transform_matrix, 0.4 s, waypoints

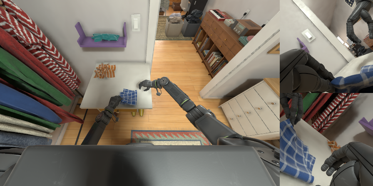R 561 -21 902, 11 36 -93, 29 88 37, 26, tips 13 20 104, 17 59 105, 4 59 105, -10 59 102, -23 61 92. L 473 150 890, 67 -27 -69, -64 26 -72, 0, tips 11 -36 105, 20 -43 106, 3 -43 107, -11 -38 102, -23 -40 92. Base. Head 0 57. Camera 123 1 1529, 54 0 -84, 0 -100 0
right matrix: -0.950 0.292 0.114 0.561 0.313 0.880 0.356 -0.021 0.004 0.374 -0.927 0.902; gripper: 0.026; thumb: 0.013 0.020 0.104; index: 0.017 0.059 0.105; middle: 0.004 0.059 0.105; ring: -0.010 0.059 0.102; little: -0.023 0.061 0.092
left matrix: -0.373 -0.644 0.667 0.473 -0.928 0.258 -0.269 0.150 0.001 -0.720 -0.694 0.890; gripper: 0.000; thumb: 0.011 -0.036 0.105; index: 0.020 -0.043 0.106; middle: 0.003 -0.043 0.107; ring: -0.011 -0.038 0.102; little: -0.023 -0.040 0.092
base: 0.000 0.000 0.000
head: 0.001 1.000

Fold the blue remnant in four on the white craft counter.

right matrix: -0.950 0.292 0.114 0.561 0.313 0.880 0.356 -0.021 0.004 0.374 -0.928 0.902; ring: -0.010 0.060 0.103
left matrix: -0.375 -0.644 0.667 0.474 -0.927 0.259 -0.271 0.148 0.002 -0.720 -0.694 0.893; gripper: 0.001; thumb: 0.014 -0.054 0.100; index: 0.017 -0.033 0.101; middle: 0.004 -0.037 0.103
